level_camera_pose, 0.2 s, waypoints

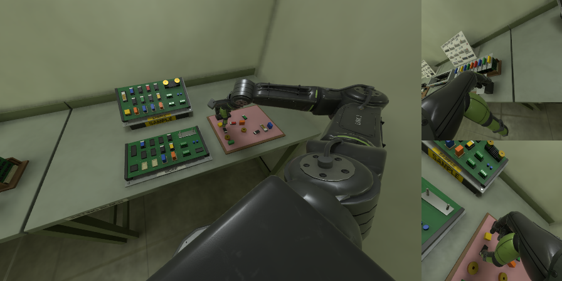R 48 446 485, 0 100 -2, -40 2 91, 26, tips 15 18 125, 15 75 125, 7 43 74, -10 40 66, -21 40 59. L -553 262 33, 1 100 0, 74 -1 -67, 96, tips 15 12 123, 21 -106 124, 4 -106 125, -13 -107 122, -28 -104 102. Base. Head -36 51. Camera 525, 0 77 63, 100 0 0
R512612371500600498460502591026t500500500i500500500m500500500r500500500l500500500 L362565258501600500574499433096t500500500i500500500m500500500r500500500l500500500 B500500500 E500500

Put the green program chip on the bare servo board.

R525612381500600498465502594026m500500499 L362566258501600500574499433096
